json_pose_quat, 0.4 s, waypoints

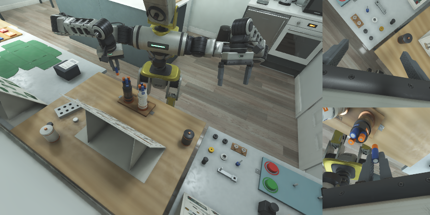R 286 -179 231, -20 2 -98, 40 -91 -10, 13. L 337 373 304, 45 16 -88, 34 -94 0, 110. Base. Camera 901 140 704, -65 -7 -75, -19 98 7
{"right": {"position": [0.286, -0.179, 0.231], "rotation": [0.031, -0.973, -0.207, 0.094], "gripper": 0.013}, "left": {"position": [0.337, 0.373, 0.304], "rotation": [0.042, -0.954, -0.170, -0.244], "gripper": 0.110}, "base": [0.000, 0.000, 0.000]}

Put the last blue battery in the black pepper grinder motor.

{"right": {"position": [0.277, -0.142, 0.234], "rotation": [0.039, -0.965, -0.239, 0.098], "gripper": 0.008}, "left": {"rotation": [0.042, -0.956, -0.166, -0.239]}}
